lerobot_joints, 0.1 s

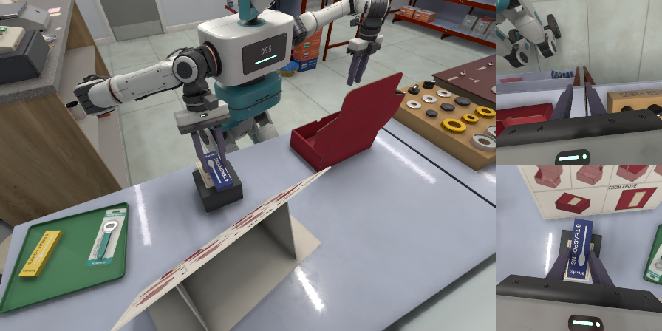R joints 123 87 -98 130 -87 99 56, 363 -378 124, 27 -8 -96, -24 -97 1, 44. L joints 141 76 -122 126 110 -98 39, 327 328 118, 0 0 -100, 16 99 0, 32. Torso joints 216. Base. Camera 792 -577 603, -55 41 -73, 62 78 -3
{"right_j1.pos": 122.9, "right_j2.pos": 87.0, "right_j3.pos": -98.4, "right_j4.pos": 130.4, "right_j5.pos": -86.7, "right_j6.pos": 99.1, "right_j7.pos": 56.5, "right_grip.pos": 35, "left_j1.pos": 141.2, "left_j2.pos": 75.5, "left_j3.pos": -121.5, "left_j4.pos": 126.0, "left_j5.pos": 110.2, "left_j6.pos": -98.1, "left_j7.pos": 39.1, "left_grip.pos": 25, "t1.pos": 216.1, "forward.pos": 0.0, "left.pos": 0.0, "turn_left.pos": 0.0}

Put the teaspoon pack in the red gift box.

{"right_j1.pos": 125.0, "right_j2.pos": 75.5, "right_j3.pos": -102.4, "right_j4.pos": 132.0, "right_j5.pos": -84.1, "right_j6.pos": 94.3, "right_j7.pos": 68.5, "right_grip.pos": 32, "left_j1.pos": 141.1, "left_j2.pos": 75.7, "left_j3.pos": -121.7, "left_j4.pos": 126.1, "left_j5.pos": 110.0, "left_j6.pos": -98.0, "left_j7.pos": 39.0, "left_grip.pos": 25, "t1.pos": 217.4, "forward.pos": 0.0, "left.pos": 0.0, "turn_left.pos": 0.0}
